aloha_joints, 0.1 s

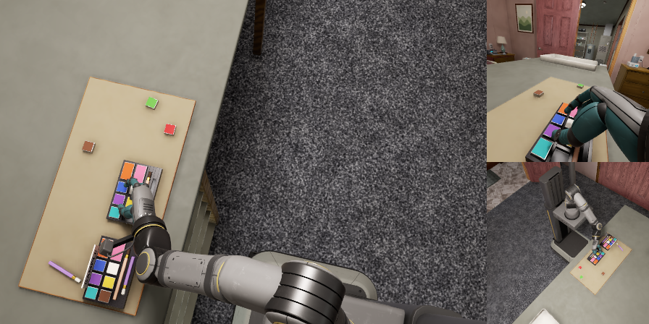R joints 48 21 38 123 73 -45 -4, 513 -194 51, 63 -10 -77, -1 -99 12, 21, tips 12 16 104, 13 63 105, 6 36 59. Torso joints 539. Base. Camera 241 -71 1048, 5 -24 -97, -97 -22 1
[0.834, 0.361, 0.668, 2.147, 1.271, -0.780, -0.078, 0.26, 0.012, 0.016, 0.104, 0.013, 0.063, 0.105, 0.006, 0.036, 0.059, 0.539, 0.000, 0.000, 0.000]

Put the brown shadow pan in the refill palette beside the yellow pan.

[0.867, 0.498, 0.652, 1.938, 1.256, -0.714, -0.156, 0.27, 0.012, 0.015, 0.104, 0.013, 0.063, 0.105, 0.006, 0.036, 0.062, 0.539, 0.000, 0.000, 0.000]
